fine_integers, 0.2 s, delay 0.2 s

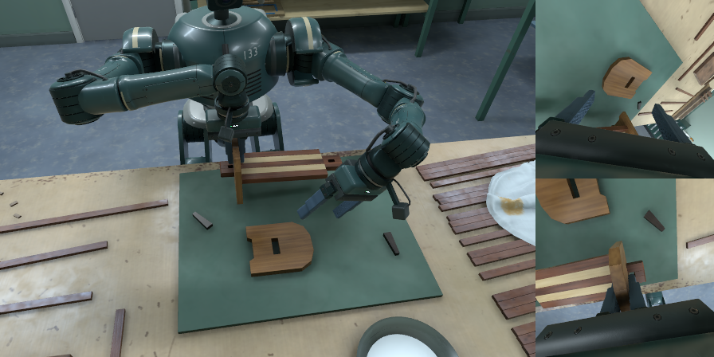R 369 -3 124, 1 -1 -100, 1 -100 1, 14. L 556 153 127, -7 -58 -81, 34 -78 52, 100. Base. Camera 1035 -25 735, -69 10 -72, 14 99 0
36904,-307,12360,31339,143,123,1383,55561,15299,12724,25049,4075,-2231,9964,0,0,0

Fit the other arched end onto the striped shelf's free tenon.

36865,-280,12503,31421,142,130,0,55109,11067,8587,30360,621,-493,9964,0,2,1
